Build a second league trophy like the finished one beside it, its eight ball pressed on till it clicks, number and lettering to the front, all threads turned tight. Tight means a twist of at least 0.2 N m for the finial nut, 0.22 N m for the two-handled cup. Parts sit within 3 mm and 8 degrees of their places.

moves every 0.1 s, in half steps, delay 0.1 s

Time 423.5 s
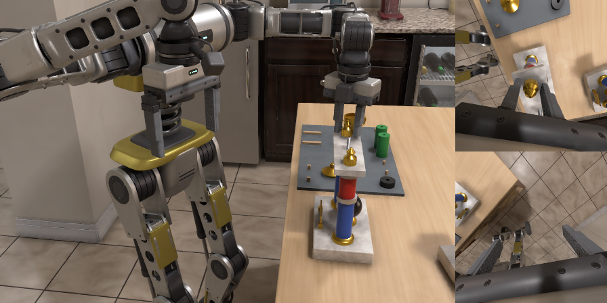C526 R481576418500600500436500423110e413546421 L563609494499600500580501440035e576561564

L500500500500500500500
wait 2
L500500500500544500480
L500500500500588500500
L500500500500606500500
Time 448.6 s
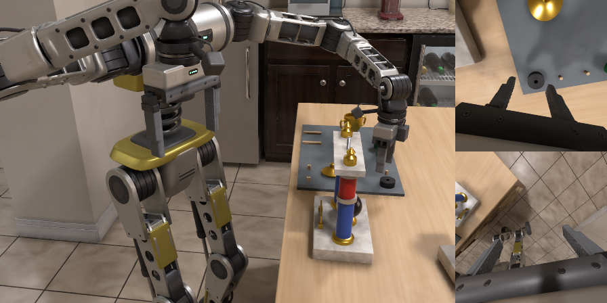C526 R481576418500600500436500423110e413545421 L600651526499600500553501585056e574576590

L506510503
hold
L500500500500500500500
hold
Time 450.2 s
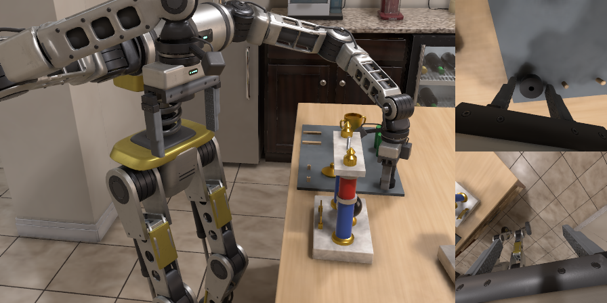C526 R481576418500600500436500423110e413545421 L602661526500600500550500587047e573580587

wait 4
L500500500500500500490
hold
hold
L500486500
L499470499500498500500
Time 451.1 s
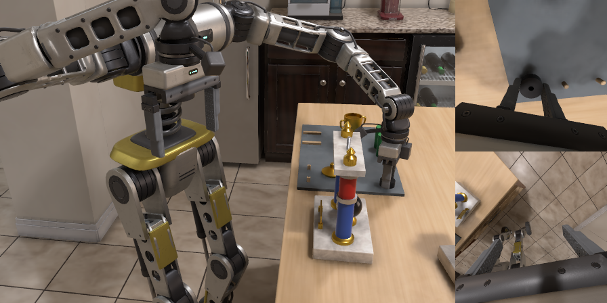C526 R481576418500600500436500423110e413545421 L602661526500600500550500587037e573580588

L494446486500486500500
L486430471500474500500
L481420458501468501500
L477418449500464503500
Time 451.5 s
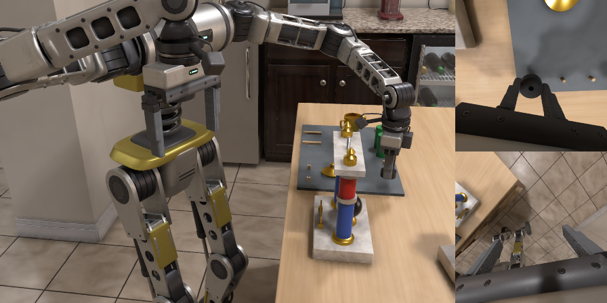C526 R481576418500600500436500423110e413545421 L600649522500600500538500592037e575575587

L476418443500462503500
L473420443500462500500
L472422442500462500500
L471426440500462500500
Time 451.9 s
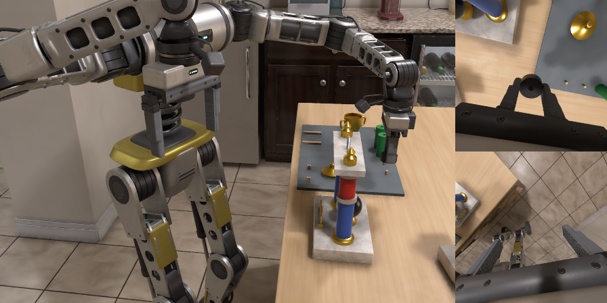C526 R481576418500600500436500423110e413545421 L594631510499600500511500599037e576570579

L472428439500462500500
L470428438500462500500
L466430439500462500500
L464432442500462500500
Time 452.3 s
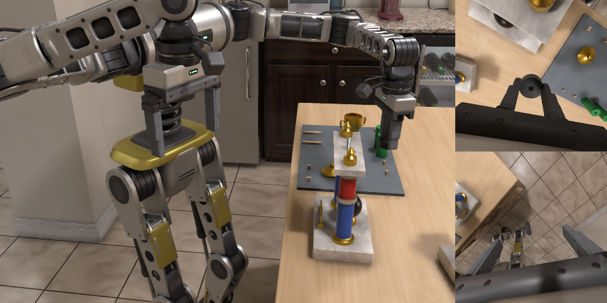C526 R481576418500600500436500423110e413545421 L588616497500600500483500599037e576565567

L459438444501462499500e493464445
L452444445500462497500
L441454454499462499500
L432464465499462501500
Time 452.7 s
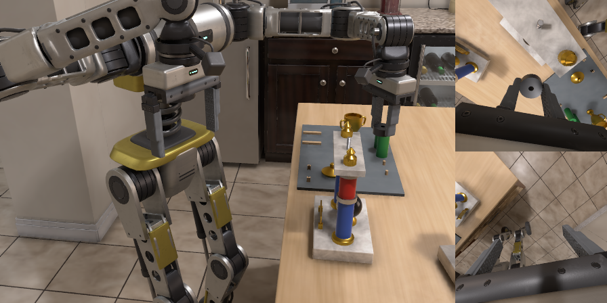C526 R481576418500600500436500423110e413546421 L578603486501600500456500590037e574558556

L430478479500466500500
L437488489500472500500
L463496496500484500500
L487498499
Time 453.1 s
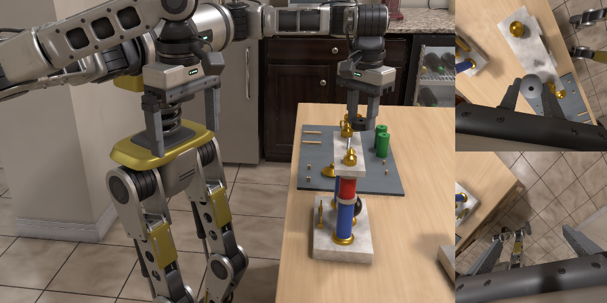C526 R481576418500600500436500423110e413546421 L564598482501600500437501578037e573557552

hold
hold
L494502492500500503500
L486504482
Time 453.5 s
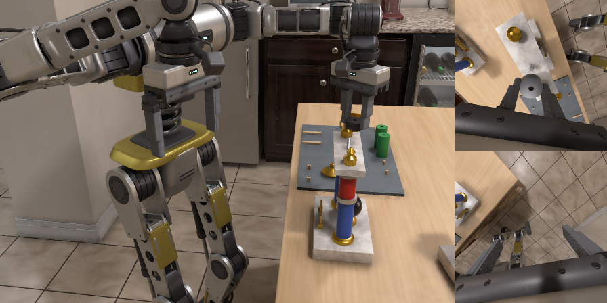C526 R481576418500600500436500423110e413546421 L563598481500600500436500577037e572557551

L485506481
L488508484500498500500
L493510490
L495510493
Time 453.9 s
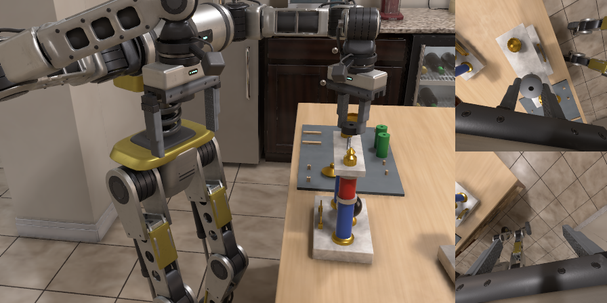C526 R481576418500600500436500423110e413546421 L561600478500600500435500576037e571558548

L498510496
L499512499
L500512500
L500512500
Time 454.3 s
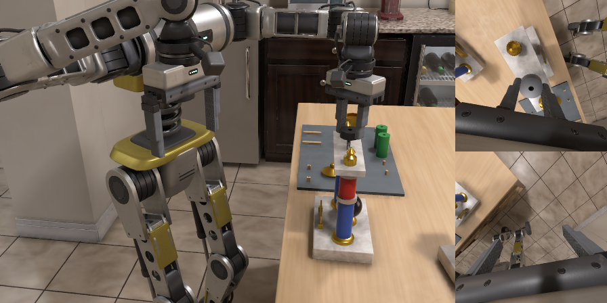C526 R481576418500600500436500423110e413546421 L560602477500600500435500576037e571559548

hold
hold
hold
L500520500
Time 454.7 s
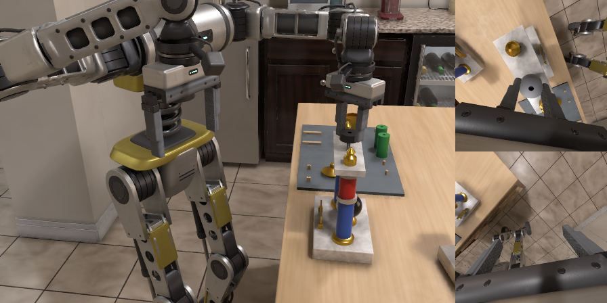C526 R481576418500600500436500423110e413546421 L560603477500600500435500576037e571559548

L500538500
L500534500
L500514500500500500514
hold
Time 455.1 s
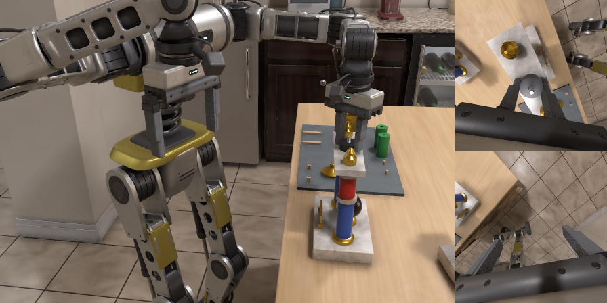C526 R481576418500600500436500423110e413546421 L560609477500600500435500576051e571562548

hold
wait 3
L500482500
L500466503500498500500
L502462521500488500500
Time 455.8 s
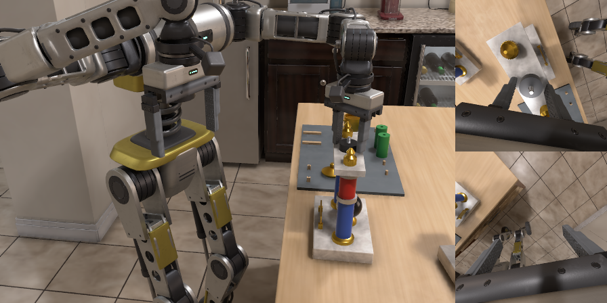C526 R481576418500600500436500423110e413546421 L560607477500600500435500576051e571560548

L505468542500474500500
L510476563500466500500
L515488576500464500523
L520498581500462500500
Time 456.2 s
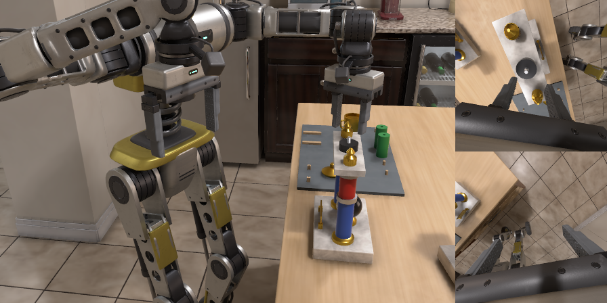C526 R481576418500600500436500423110e413546421 L562601487500600500422500562051e575559560

L523508584500462500500
L525518585501462501500
L525522585501464501500
L525526585501464501500
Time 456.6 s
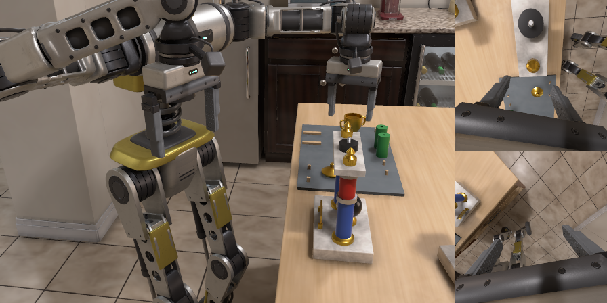C526 R481576418500600500436500423110e413546421 L567603505500600500407500538074e577561578

L525528585501462499500
L525528585501462499500
L522530585500462500500
L523530584500462500500
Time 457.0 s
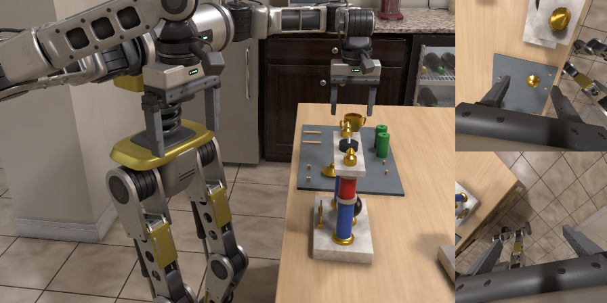C526 R481576418500600500436500423110e413546421 L573609524500600500401500511074e574563598

L525532585501464501500
L525532585501464501500
L524530587500462500500
L522530585500462500500
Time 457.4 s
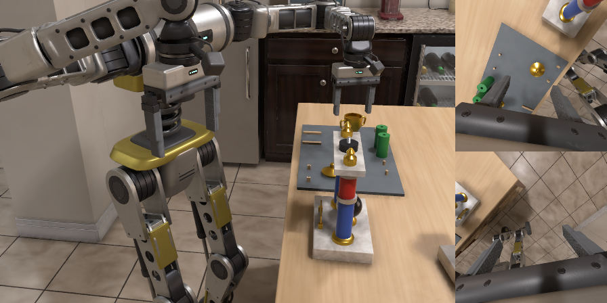C526 R481576418500600500436500423110e413546421 L578616542500600500401500483074e566564616

L523532584500464500500
L525532585501464499500
L525530585501462499500
L523530584500462500500
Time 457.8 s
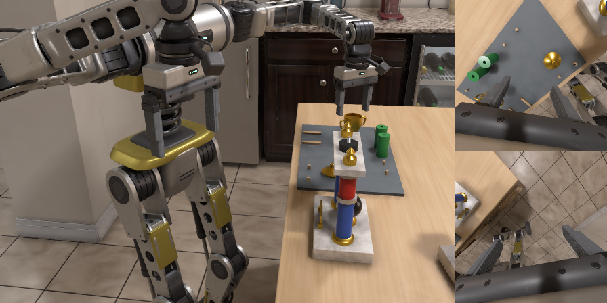C526 R481576418500600500436500423110e413546421 L583622560500600500410500456074e556561629

L523530584500464500500
L525532585500464500500
L524532587501462501500
L524532587501462501500e467494527
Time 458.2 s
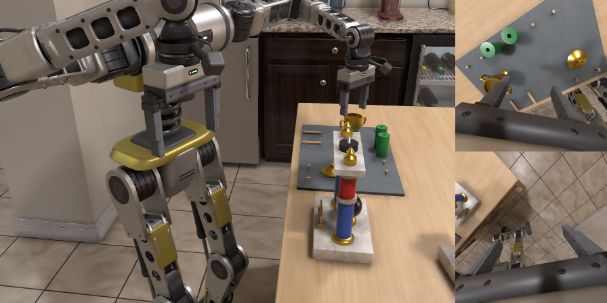C526 R481576418500600500436500423110e413546421 L588629579500600500425500433074e547558637

L523530584501464499500
L522528574500468497500
L517524562500474500500
L510514534500484500500
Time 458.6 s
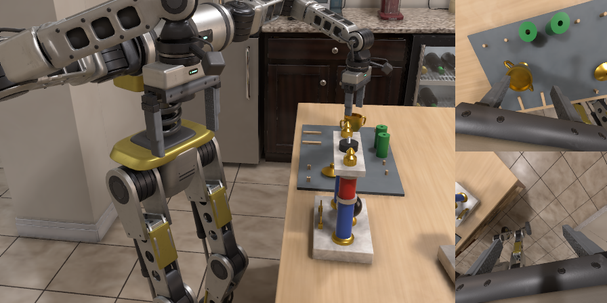C526 R481576418500600500436500423110e413546421 L593636596500600500445500417074e541557640

L503504511
hold
hold
L500518497
